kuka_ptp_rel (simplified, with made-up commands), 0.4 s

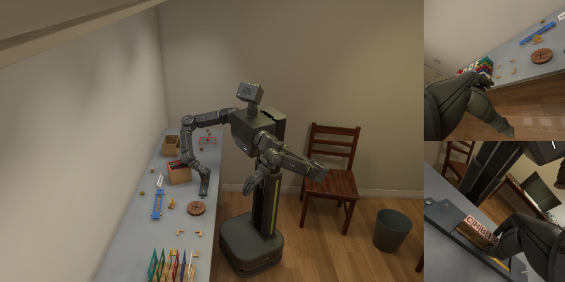R joints 79 31 -105 99 119 -67 -93, 363 -43 897, -3 4 -100, -86 51 4, 9, tips 12 24 105, 12 55 106, 5 36 61, -8 34 54, -17 33 49. L joints -65 59 94 137 89 -82 17, 302 422 1128, 0 0 -100, -100 0 0, 81, tips 13 10 103, 18 -89 104, 3 -90 105, -11 -90 102, -24 -88 86. Torso joints 764. Base. Camera 955 1376 2079, -36 -79 -50, -91 42 -2

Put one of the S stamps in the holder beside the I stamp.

R: PTP_REL {A1 1.93, A2 1.41, A3 1.19, A4 2.71, A5 0.93, A6 -0.65, A7 2.76}
R: GRIP(14.4)
R: SET_thumb({thumb_x 0.0, thumb_y -4.3, thumb_z 0.1})
R: SET_index({index_x 0.0, index_y 4.7, index_z 0.2})
L: PTP_REL {A1 0.01, A2 -0.05, A3 0.03, A4 0.04, A5 0.02, A6 -0.02, A7 -0.01}
